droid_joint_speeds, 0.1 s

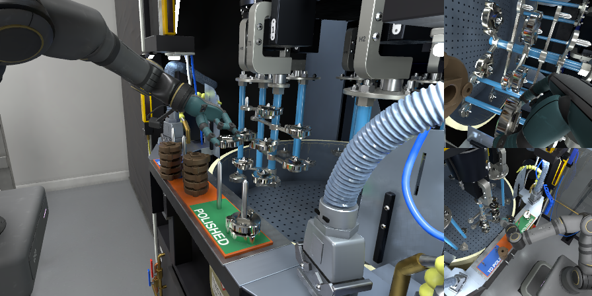R joints 53 50 85 114 -117 78 39, 546 -25 1008, 20 -78 -60, 97 24 0, 31, tips 13 9 105, 12 69 105, 6 38 53. Torso joints 524. Base. Camera 283 -549 1163, 41 86 -29, 90 -43 1

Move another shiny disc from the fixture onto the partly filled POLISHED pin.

[0.89, 0.01, 0.24, 0.28, -0.08, -0.34, -0.20, 0.80, 0.000, 0.000, 0.000, 0.000, 0.000, 0.000, 0.000, 0.000, 0.000, 0.000, 0.000, 0.000, 0.00]
